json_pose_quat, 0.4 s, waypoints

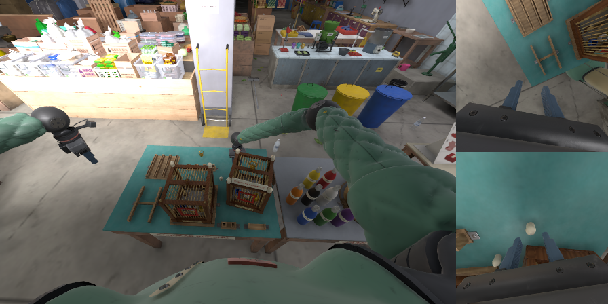R 785 -151 797, -22 0 -98, 2 -100 0, 42. L 631 541 1151, 0 0 -100, -76 -65 0, 40. Base. Head -7 49. Camera 142 -4 1680, 65 -8 -76, -12 -99 0
{"right": {"position": [0.785, -0.151, 0.797], "rotation": [0.001, 0.994, 0.010, -0.111], "gripper": 0.042}, "left": {"position": [0.631, 0.541, 1.151], "rotation": [0.001, 0.909, -0.417, -0.002], "gripper": 0.040}, "base": [0.000, 0.000, 0.000], "head": [-0.120, 0.849]}

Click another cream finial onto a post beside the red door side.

{"right": {"position": [0.785, -0.150, 0.756], "rotation": [0.001, 0.993, 0.010, -0.115]}, "left": {"position": [0.632, 0.541, 1.150]}, "head": [-0.117, 0.849]}
